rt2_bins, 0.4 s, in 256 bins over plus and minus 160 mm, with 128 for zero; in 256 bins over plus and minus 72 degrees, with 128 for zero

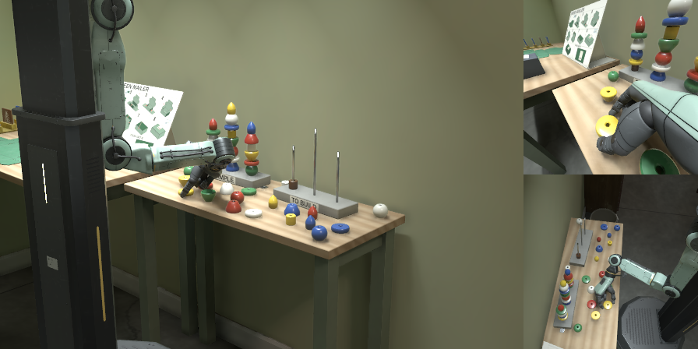R 395 31 18, -28 53 -80, 89 46 0, 32, tips 21 20 149, 20 89 151, 8 53 90, -13 48 80. Camera -1238 -1545 738, 76 59 -28, 61 -79 0

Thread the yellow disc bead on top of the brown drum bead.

0 130 121 146 128 128 124 223 129 140 125 130 117 125 128 127 125 128 128 125
